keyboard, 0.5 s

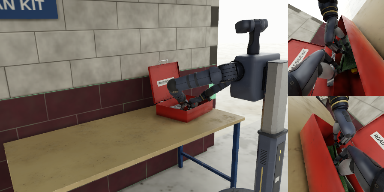R 375 650 1917, -30 94 14, -95 -30 -3, 0, tips 15 38 125, 16 57 126, 6 43 74, -10 41 66, -21 39 60. L 296 626 1891, -21 86 46, -55 29 -78, 0, tips 15 -37 125, 17 -52 126, 7 -45 63, -10 -43 56, -22 -42 51. Base. Camera 697, -1 25 97, 100 4 0

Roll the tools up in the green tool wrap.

R> a5 f2 w5 L> d3 r3 s4 k1 e1 l2
